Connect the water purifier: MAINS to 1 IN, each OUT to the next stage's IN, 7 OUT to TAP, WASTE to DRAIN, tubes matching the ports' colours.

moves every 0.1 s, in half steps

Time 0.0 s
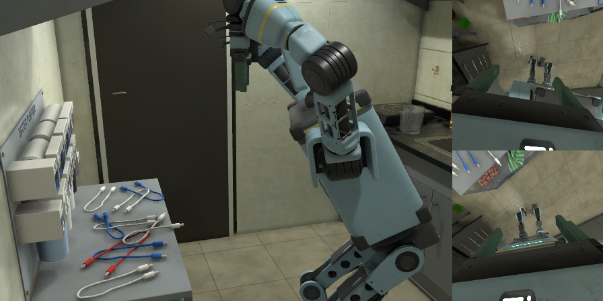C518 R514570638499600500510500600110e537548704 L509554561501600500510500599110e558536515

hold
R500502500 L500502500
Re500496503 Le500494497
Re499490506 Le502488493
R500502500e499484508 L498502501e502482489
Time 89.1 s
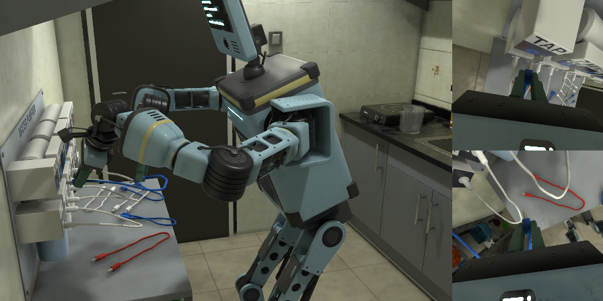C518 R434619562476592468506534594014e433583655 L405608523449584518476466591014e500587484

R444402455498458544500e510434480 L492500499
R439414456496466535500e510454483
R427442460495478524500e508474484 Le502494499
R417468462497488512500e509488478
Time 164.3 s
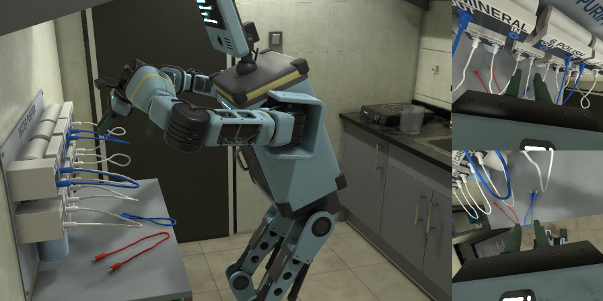C518 R426616659478584450479545586026e459585760 L404592586439579506476474594026e476571520

R496508505500504493508 L513498508
R495518506501512484500 L530496513
R491532512501520472500 L555494524499502498500
R486544518498528461500 L578492537498508497500
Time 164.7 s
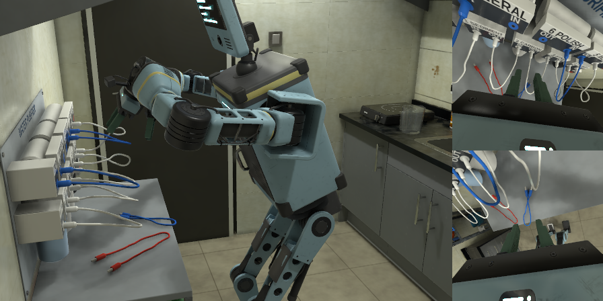C518 R425621661486587452496548588034e459586759 L413591590440580507477475594026e476570520

R481556524494538449500 L594492549495514496500e502480503
R478560524488542444500 L600500553494516495500e499478508
R480554520484538449500 L586522555494520495500e492490513
R482546516483532458500 L562548553492524493500
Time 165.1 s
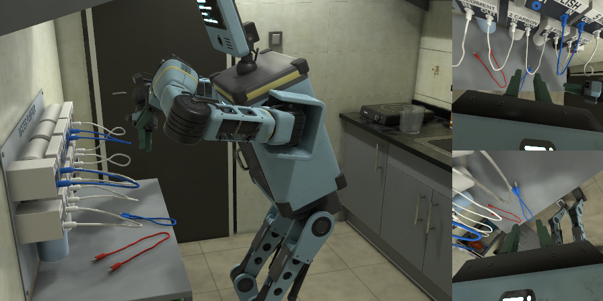C518 R420633666505584446539549578034e460590760 L432593602443582511490480597026e476566521

R486532511486524471500 L532578553491526492500
R490520507490516483500 L507600550490526493500
R495508504 L494614549491526494500
R498502501499502498500 L490618550491524494500e474558532
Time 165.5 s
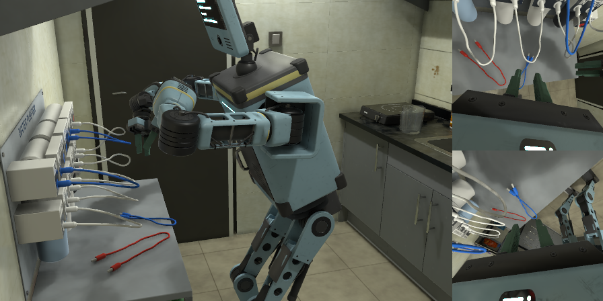C518 R418637667509579440552548571034e462591761 L433615613450585515508487599026e470576527

L490622550491524494500e475556536
L489618548490524497500e479558538
L489622548490526497500e481562542
L488618547490526497500e484558545
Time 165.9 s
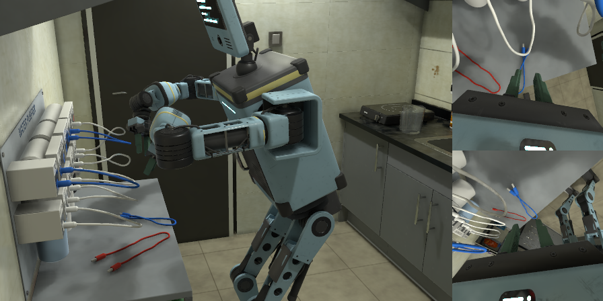C518 R418637667509579439552548570034e462591761 L431642624456588517526494596026e465589536

L489620546490522497500e486560548
L488616547492520499500e490558553
L484610545493518500500e494554552
L478602537494512499500e497552550
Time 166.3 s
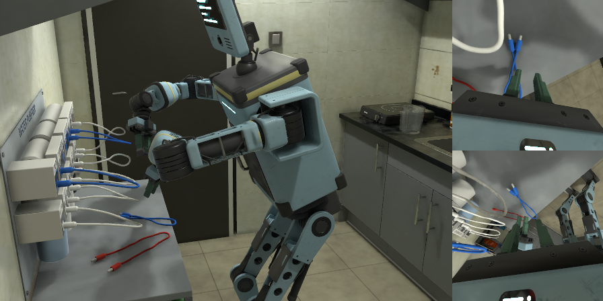C518 R418637667509579439552548570034e462591761 L428667633459590518540500592026e463601547

L464578522497506500500e500540537
L452552509e501526524
L438528494e499510516
L429514486e497500510
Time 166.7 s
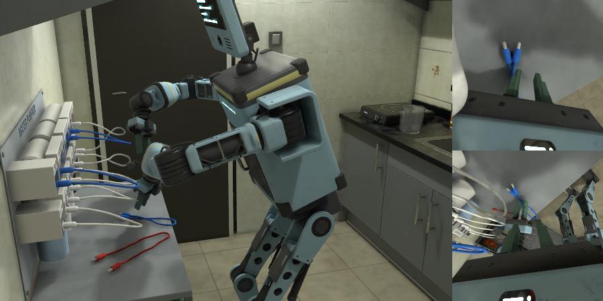C518 R418637667509579440552548571034e462591761 L417677635460590518541500591026e463608554

L431504482
L441502484
L457500490
L474500492
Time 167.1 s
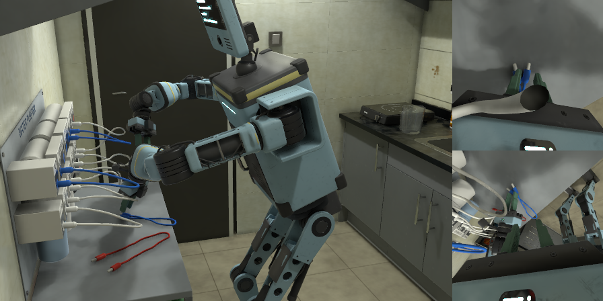C518 R418637667509579439552548570034e462591761 L406678632460590518541500591026e462607556

L489500496
hold
hold
L490504507
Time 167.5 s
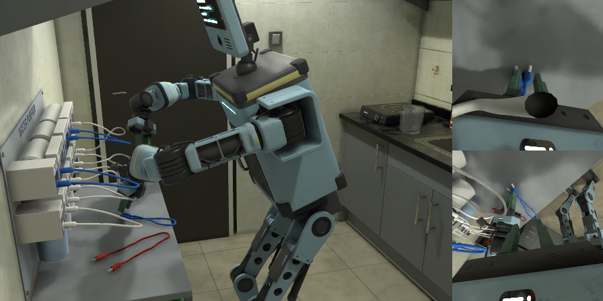C518 R418637667509579439552548570034e462591761 L405678632460590518541500591026e462607556

L479512516499502498500
L477520520
L479526518500502497500
L487524510
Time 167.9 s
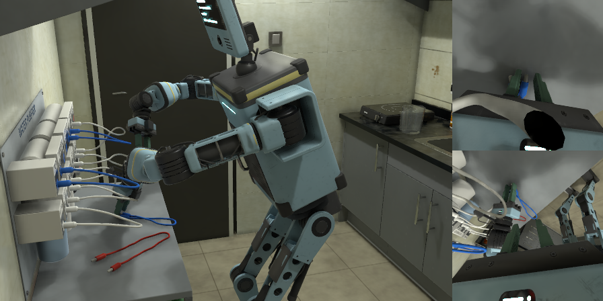C518 R418637667509579439552548570034e462591761 L400683635461590518542500591026e462610563

L498516501
L509510496
L514504492
L517500492e499492486
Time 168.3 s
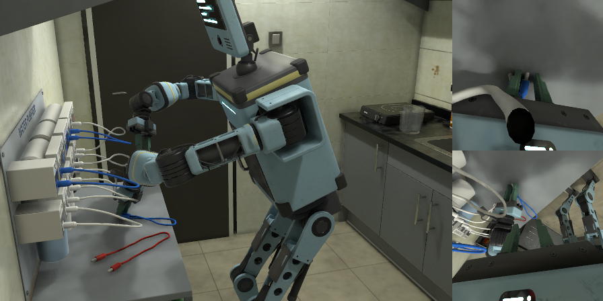C518 R418637667509579439552548570034e462591761 L402685634461590519542500591026e463612562

L517500492
L516500491
L517504492
L514504495
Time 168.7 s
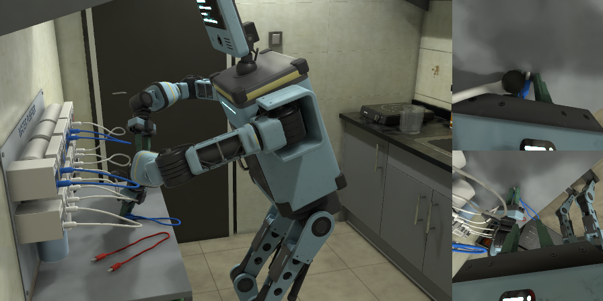C518 R418637667509579439552548570034e462591761 L406685633461590519542500591026e463611559

L508504497
L503502498
hold
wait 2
L502502499499500498474
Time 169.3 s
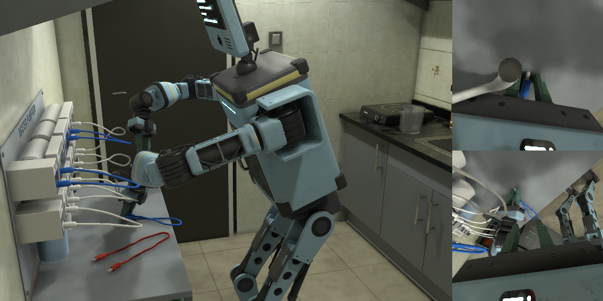C518 R418637667509579439552548570034e462591761 L406685633461590519543500591026e463611558

hold
hold
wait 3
L498502501
L498502504
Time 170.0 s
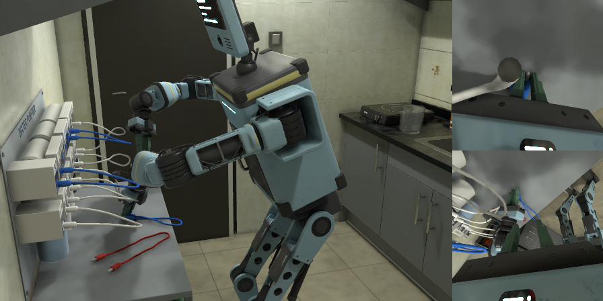C518 R419637667509579439552548570034e462591761 L406685632461590518542500591014e463611558

L497500512
L496500525
L497498530
L499498526
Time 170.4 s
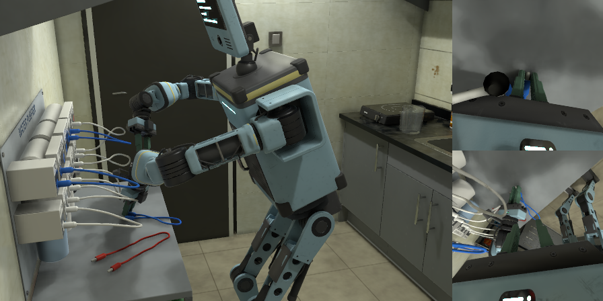C518 R418637667509579439552548570034e462591761 L406685637461590518542500591014e463611562

L498496517
hold
hold
hold
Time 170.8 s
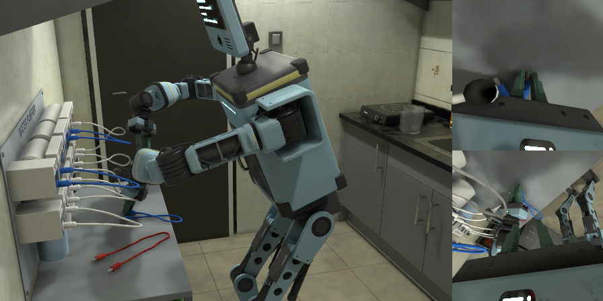C518 R418637667509579439552548570034e462591761 L406684639461590518542500591014e462611564

hold
L500500500500500500511
hold
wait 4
L502500499
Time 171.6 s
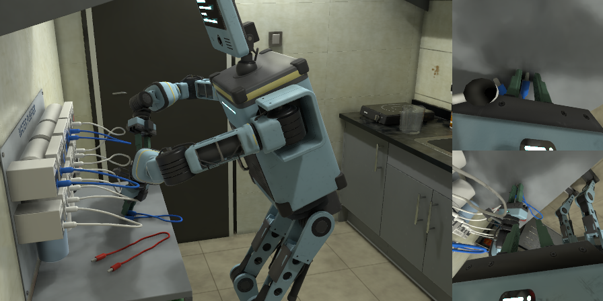C518 R418637667509579439552548570034e462591761 L406684639461590518542500591025e462611564

L506500498
L512500496
L517500492500498500500
L521502492
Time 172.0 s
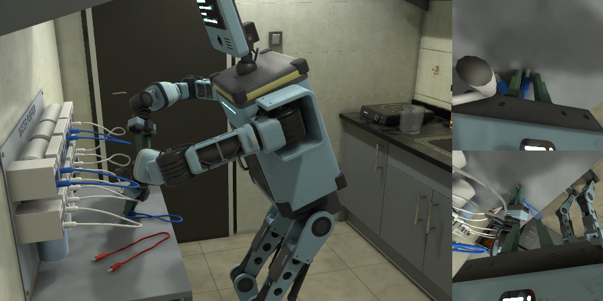C518 R418637667509579439552548570034e462591761 L408684638461590518542500591025e463612562

L516504495
L510504497
hold
hold
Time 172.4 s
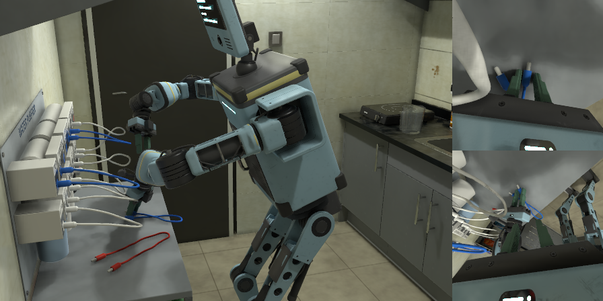C518 R419637667509579439552548570034e462591761 L411685637461590518542500591025e463612560

L500502500
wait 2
L502500499500498500500
L505498496501496502500
hold
L502500499501498502500
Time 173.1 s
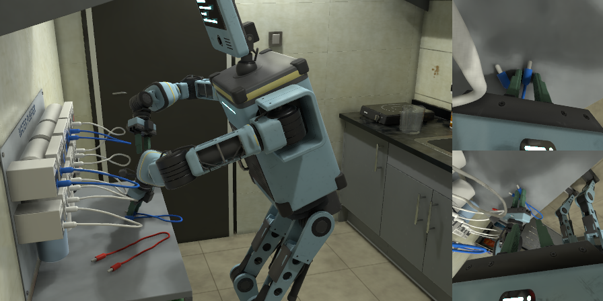C518 R418637667509579439552548570034e462591761 L411685637460590518540500592025e463612559

L500502500
hold
hold
R500500500500500500540 L500500500498500501475
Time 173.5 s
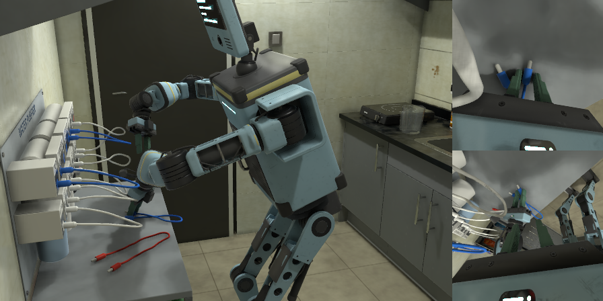C518 R418637667509579439552548570035e462591761 L411685637459590518539500592024e463613559

R500500500500500500540
R500500500500500500540
R500500500500500500540
R500500500500500500529
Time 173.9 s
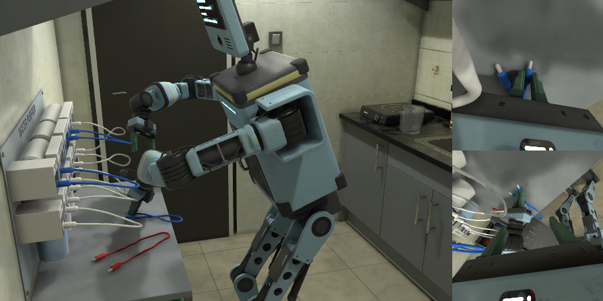C518 R418637667509579439552548570093e462591761 L411685637459589517539501592014e463612559

hold
hold
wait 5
L500496500e497490500
L503492500
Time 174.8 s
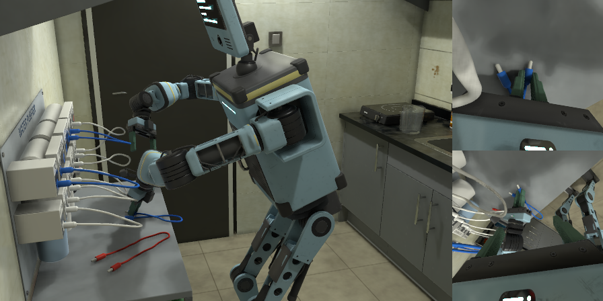C518 R419637667509579439552548570100e462591761 L411685637459589517539500592014e463612559

L507488502
L512488503
L519486506
L525484506
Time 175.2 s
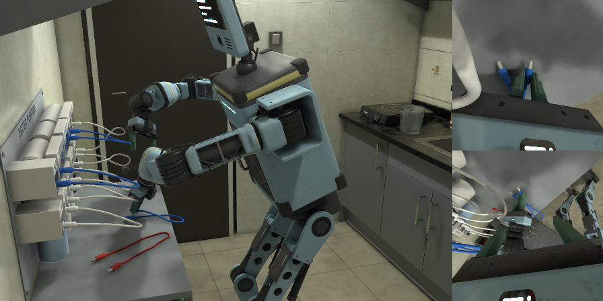C518 R418637667509579439552548570100e462591761 L414682637459589517539500592014e463610559

L528476507
L530468507
L530462507
L529456506502498499500e494474492
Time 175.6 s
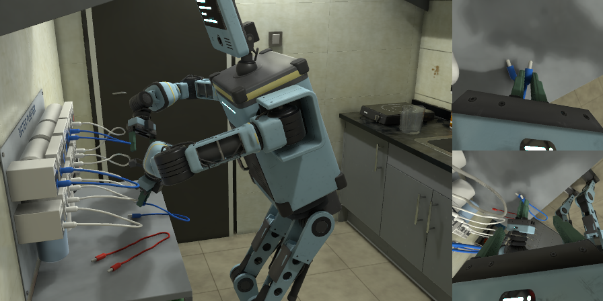C518 R419637667509579439552548570100e462591761 L420675639459589517539501592014e462608557

L528450504502496499500
L525442504502496499500
L518436501500494497500
L512430499500492497500
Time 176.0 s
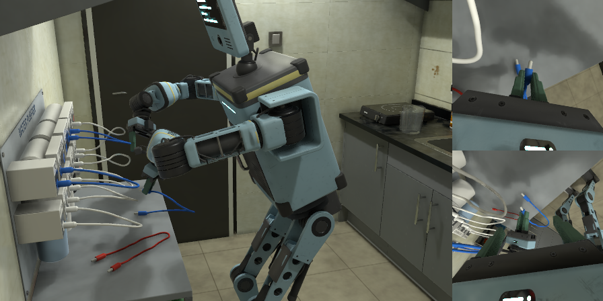C518 R419637667509579439552548570100e462591761 L426663639459590517536499593014e461602555

L506424498502490499500e492458496
L502418496503488500500e492454496
L498414494502488499500e495454496
L498414494502488499500e497456500
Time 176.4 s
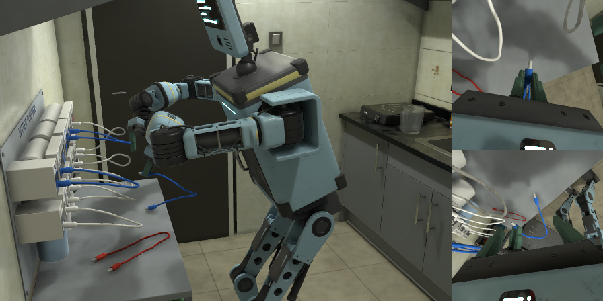C518 R419637667509579439552548570100e462591761 L426645638458590515528498596014e460592554

L497416492502486499500e497456500
L497418490503486498500e499456496
L499420486504486499500
L497420480503486500500
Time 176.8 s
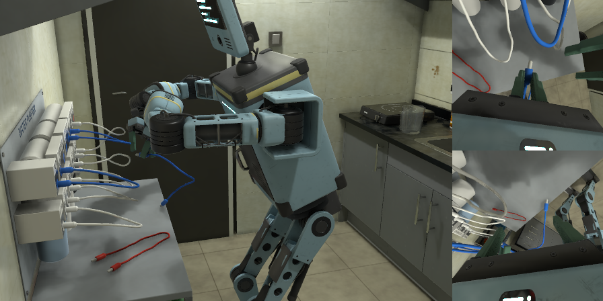C518 R418637667509579439552548570100e462591761 L426627636457590512518495598014e460583553

L497424472502484499500
L495426466503484498500
L497428460504486499500
L497428452503486500500e513460468
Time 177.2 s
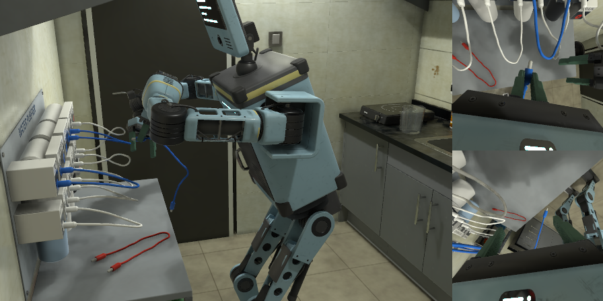C518 R418637667509579439552548570100e462591761 L425610629457590510507493599014e461575549

R504498495 L497432442503484500500e517460462
R510494487 L496436431502482499500e521468454
R521490472 L495444424504482499500e524476449
R533484458 L496452418504482499500
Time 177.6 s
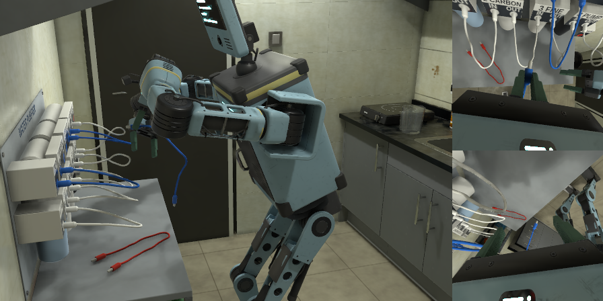C518 R421635664509579439552548570100e461591761 L424596615456589506494490599014e466568539

R545486444501502494500 L498466417503484500500
R552490433500506487500 L500480423503486500500
R554506429496512475500e466510471 L499496428502486499500
R549524436494518465500 L498512437502486499500
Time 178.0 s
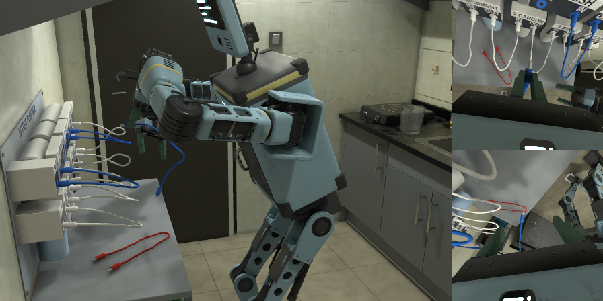C518 R432634651514578438560543567100e455593756 L424592598455589503483488598014e472568527

R544544442488524454500 L499528446503488500500
R534562449482530443500 L499544456503492500500
R524574455480530440500 L499552466500494500500
R514574459479528446500 L500556477
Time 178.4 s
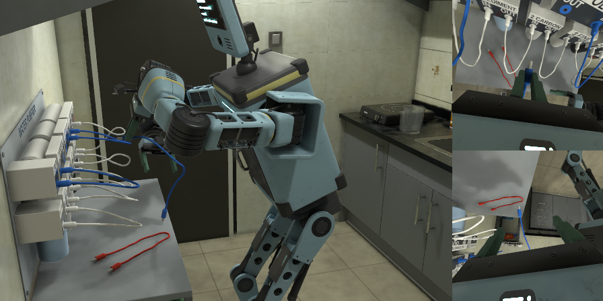C518 R439647639528561426585520549100e452603751 L423600587455589501476486596014e476574519

R502568463482526456500 L500554487500498500500e511526482
R490556467485520466500 L501552494e507522490
R478540474487512480500 L500544500
R470528480493506490500 L498536501
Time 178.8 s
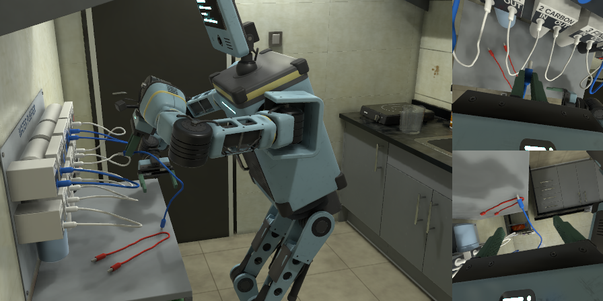C518 R438659632531544416594501535100e453615746 L424611586455589501475486596014e478580516

R472518486498504497500 L500528500
R478506491 L500516500
R488502497500500500500 L500508500
hold
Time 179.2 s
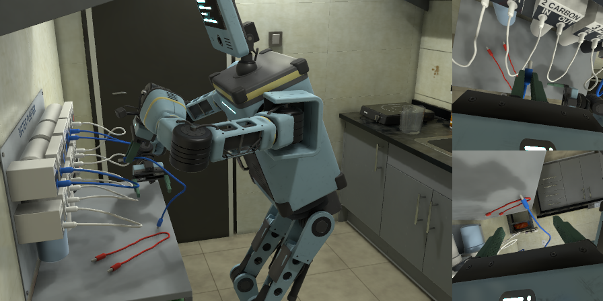C518 R433661630530542415594500533100e451618743 L423615586455589501475486596014e478582516

hold
L500500500
hold
hold
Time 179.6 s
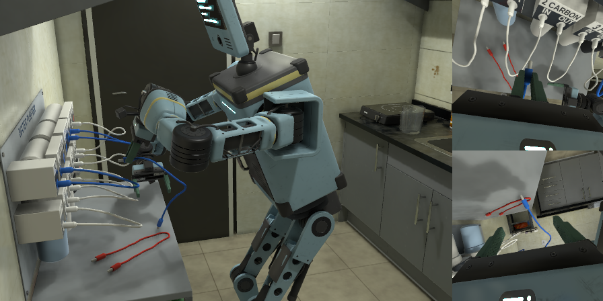C518 R433661630530542415594500533100e451618743 L423615586455589501475486596014e478582516

R503504490506496505460
R509510478513492510460
R516518461523488520460e454472459
R520528447533484530460e439462438
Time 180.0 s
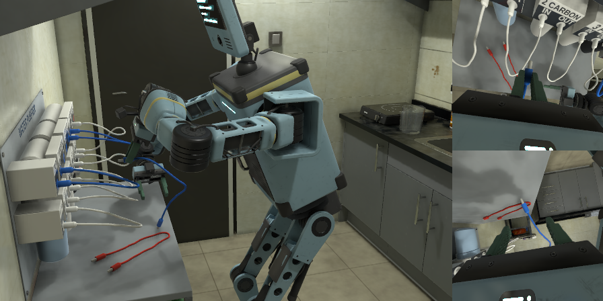C518 R435663625531553421592504539066e446615738 L423615586455589501475487596014e478582516

R522532436538480537472e432460413
R524538432536480538500e436466398
R518540441528484531500
R517542452518490521500
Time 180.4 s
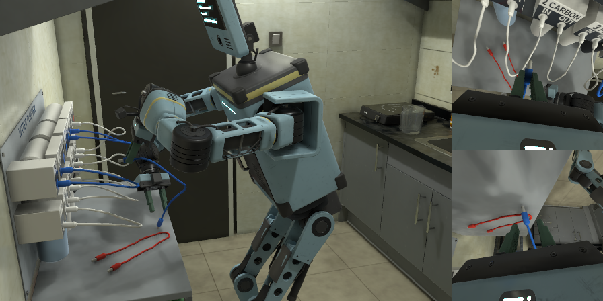C518 R440671611524577441583516553038e433608718 L423616586455589501475486596014e478583516

R511536464508496511500
R508530477502498503500
R505520486
R504510492
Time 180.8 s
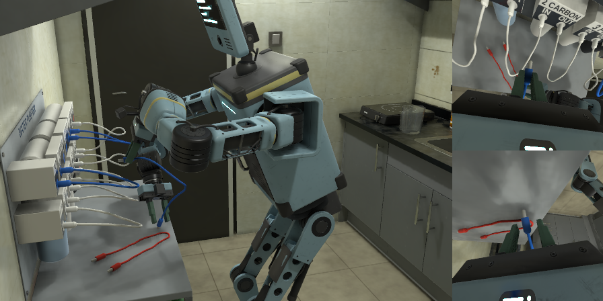C518 R442678605521580444581517556038e432611710 L423615586455589501475486596014e478582516

R500504497
hold
hold
R501500502500500500462
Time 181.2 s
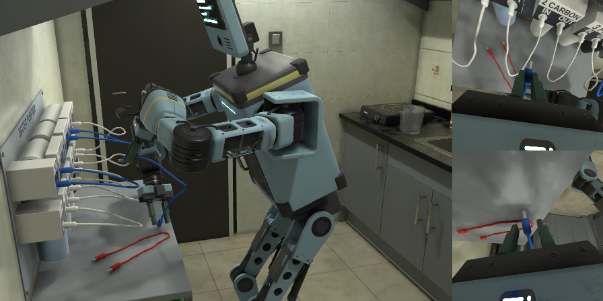C518 R442678605521580444581517556038e432612709 L423615586455589501475486596014e478582516

hold
R500500500
hold
hold
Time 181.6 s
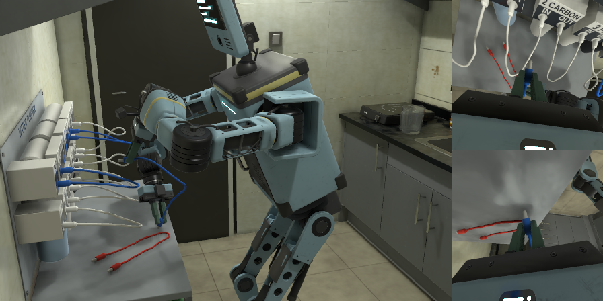C518 R442678605521580444581517556014e432612710 L423615586455589501475486596014e478582516

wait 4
R500492500
R500480500
R504460502
R508438504e490462510
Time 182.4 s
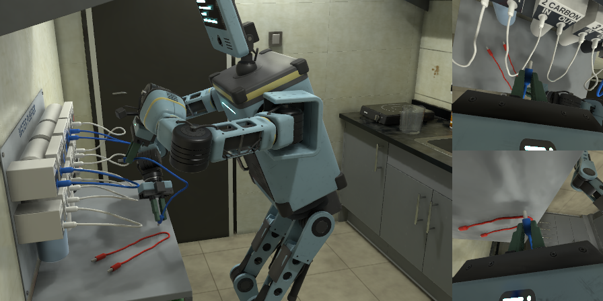C518 R442674605521580444581517556014e431610710 L423615586455589501475486596014e478582516

R514414509 L503496498
R518396511 L508488494502500499500
R516384511 L519472488504500499500
R507382510e494434515 L528456481506500501500
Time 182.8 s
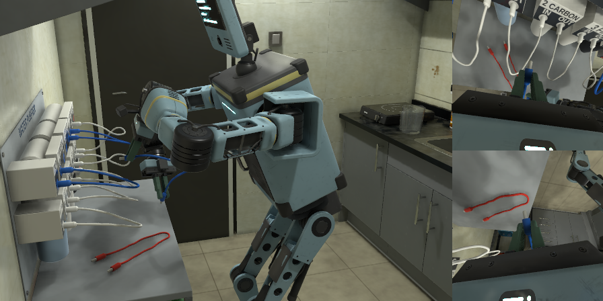C518 R445653607521580444581518556014e430598715 L425613585455589502475485596014e480582514

R495376506e494428509 L542434469508500504500
R484378502503498500500 L550418463510500503500
R477380500506492505500 L541418462511500502500
R470384500511484514500 L524430465511500502500e541472472
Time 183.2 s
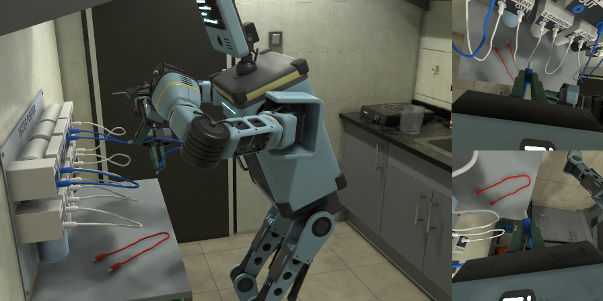C518 R443626608521582447580518558014e428584715 L434596577453588509476478594014e488576506

R467390502519472526500 L489454468511500502500
R462398503524462535500 L454476475512500503500
R450422500524456545500 L420506483511500502500
R432444493522452553500e506434445 L397522490508500504500
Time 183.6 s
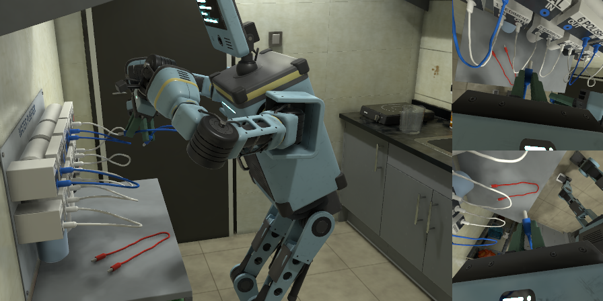C518 R434604609509593465556525579014e428567705 L426591572452586516476469592014e491576505

R412474486518452557500e506456451 L390538500505500504500
R397496480512452559500e502480463 L392548506504500502500
R386514475502452559500e498502484 L404556512e476518521
R382520469495452556500e495516496 L416556515e463522538
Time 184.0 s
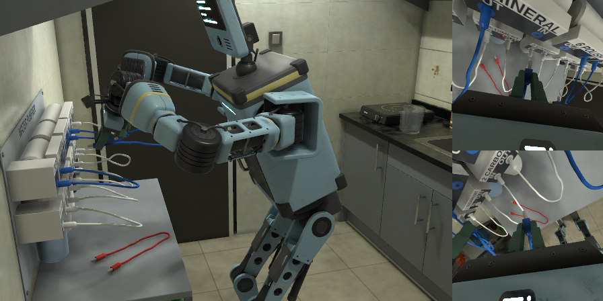C518 R413602605480594472511531594014e429561697 L403601572451585520476466591014e482581511

R387518470492460549500 L431540512e466522538
R394522472492468539500 L446536508
R411520474494478525500 L466520501
R433518480495488514500 L482510499
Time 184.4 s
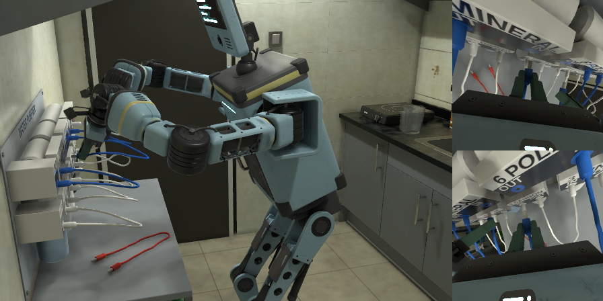C518 R391605599463584461479533592014e427567695 L392608574451585519476466591014e476584518

R459512488
R478508494
R490504497
hold
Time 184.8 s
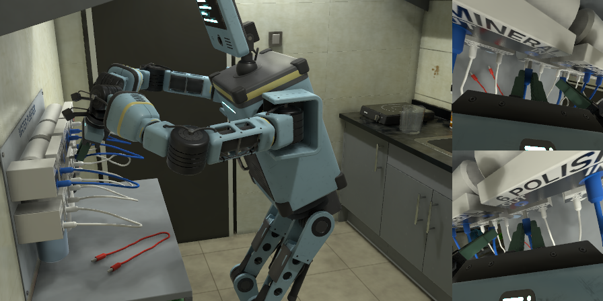C518 R385607597462583459476534591014e427569693 L391608574451585519477466591014e476585518

hold
hold
R496500498 L493500498
R488500494 L489498496500498503500
R483502490 L484498495
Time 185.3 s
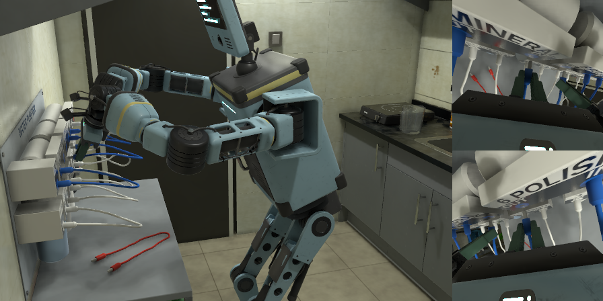C518 R383607596462583459476534591014e427570692 L390608573450585519476466591014e476585519

R481502492 L481500494
R484500495498502501500 L484500495
R488498497 L488500497
R490502497 L492500499
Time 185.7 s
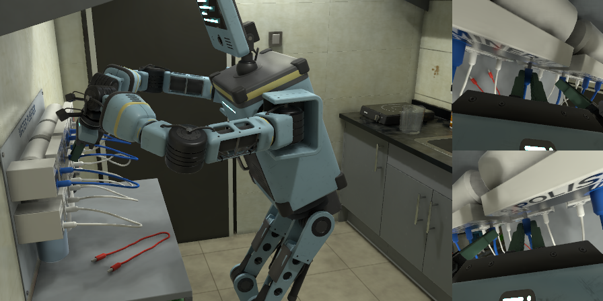C518 R380607595461582459477535591014e427570690 L387608572450585518476466591014e475584520

hold
L494500499
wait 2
R490502497 L489500498500500503500
R485502496501500502500 L485500496
